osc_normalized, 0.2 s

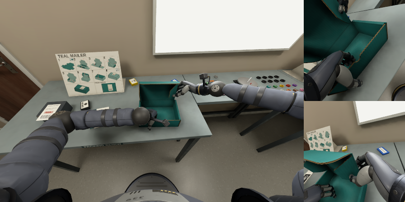R 567 -129 994, -8 79 -61, 99 11 1, 23, tips 14 28 123, 21 64 124, 4 68 124, -12 64 122, -28 66 109. L 435 -2 869, -6 1 -100, -95 32 6, 65, tips 15 -8 125, 22 -91 125, 4 -85 125, -12 -86 122, -27 -88 109. Base. Head 0 48. Camera 125 0 1410, 67 0 -74, 0 -100 0

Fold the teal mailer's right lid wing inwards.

[0.016, 0.017, 0.004, 0.030, 0.022, -0.036, 0.59, 0.000, 0.007, -0.001, 0.000, -0.007, 0.000, 0.000, -0.010, 0.000, 0.000, -0.009, 0.000, -0.001, -0.008, 0.000, 0.000, 0.000, 0.000, 0.000, 0.000, 0.000, -0.40, 0.000, 0.000, 0.000, -0.003, 0.016, -0.003, 0.006, -0.007, 0.004, 0.000, 0.000, 0.000, 0.000, 0.000, 0.000, 0.000, 0.000, 0.000, 0.000, 0.000]
